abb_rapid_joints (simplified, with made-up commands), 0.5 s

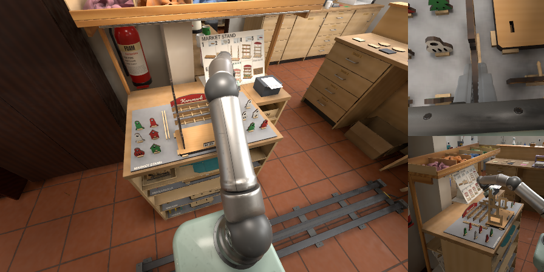R joints 2 52 -27 58 5 109 -26, 547 -166 62, -63 0 -78, 0 100 0, 5. Torso joints 393. Base. Camera 7 129 550, 62 -18 -76, -28 -96 0
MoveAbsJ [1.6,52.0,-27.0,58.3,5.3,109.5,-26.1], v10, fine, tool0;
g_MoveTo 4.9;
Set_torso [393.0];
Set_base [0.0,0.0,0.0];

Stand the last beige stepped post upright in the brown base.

MoveAbsJ [0.8,46.7,-27.3,63.6,5.7,104.4,-26.1], v50, fine, tool0;
g_MoveTo 0.0;
Set_base [0.0,0.1,0.0];
